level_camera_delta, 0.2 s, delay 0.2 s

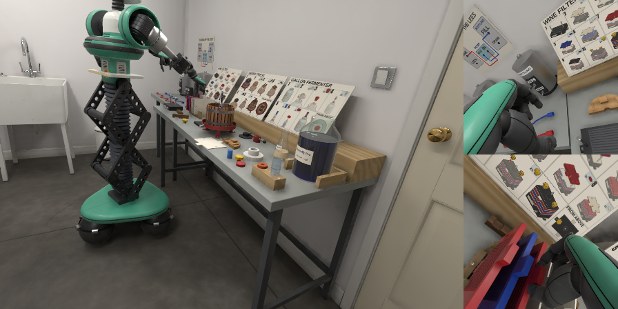R -218 250 1895, 6 99 -15, 88 2 48, 17, tips 15 24 125, 16 66 125, 6 45 62, -10 43 56, -22 41 51. L -513 93 2049, 17 97 19, -64 26 -72, 33, tips 15 -14 125, 15 -80 126, 6 -44 74, -10 -40 66, -21 -39 60. Base. Camera 1184, 4 35 94, 99 -10 0

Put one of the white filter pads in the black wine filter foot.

R500495500500500500514t500490499i500512500m500499505r500499504l500500503 L500500500500500500499t500500500i500500500m500501499r500500500l501500499 B500500500
